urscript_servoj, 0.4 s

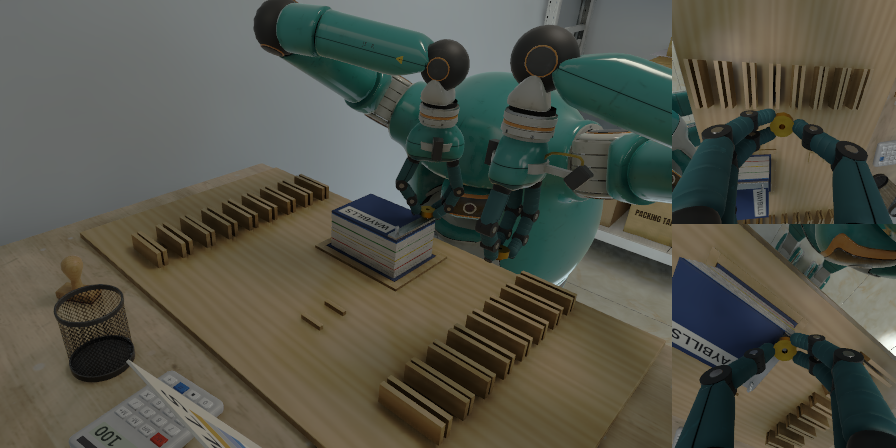R joints 146 41 -77 119 121 -82 -21, 288 35 116, 0 0 -100, -65 76 0, 17, tips 0 -18 146, 12 15 147, -12 17 146. L joints 125 86 -59 124 -64 103 71, 397 224 165, 10 0 -99, 99 1 10, 16, tips 0 17 145, 12 -17 147, -12 -16 147. Torso joints 375. Base. Camera 962 488 512, -62 -62 -48, -71 70 2
servoj([2.5485, 0.7084, -1.3466, 2.0829, 2.1169, -1.4338, -0.3743]) # right
rq_move(221) # right
set_thumb([0.000, -0.018, 0.146]) # right
set_index([0.012, 0.015, 0.147]) # right
set_middle([-0.012, 0.017, 0.146]) # right
servoj([2.1753, 1.5056, -1.0284, 2.1577, -1.1151, 1.8041, 1.2474]) # left
rq_move(222) # left
set_thumb([0.000, 0.017, 0.145]) # left
set_index([0.012, -0.017, 0.147]) # left
set_middle([-0.012, -0.016, 0.147]) # left
set_torso([0.375])
set_base([0.000, 0.000, 0.0000])

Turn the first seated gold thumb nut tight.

servoj([2.6599, 0.7265, -1.4710, 2.0824, 2.1836, -1.3294, 0.4380]) # right
rq_move(251) # right
set_thumb([0.000, -0.009, 0.142]) # right
set_index([0.012, 0.009, 0.145]) # right
set_middle([-0.012, 0.013, 0.144]) # right
servoj([2.1737, 1.5057, -1.0292, 2.1575, -1.1163, 1.8031, 1.2462]) # left
rq_move(251) # left
set_thumb([0.000, 0.009, 0.142]) # left
set_index([0.012, -0.011, 0.144]) # left
set_middle([-0.012, -0.008, 0.144]) # left
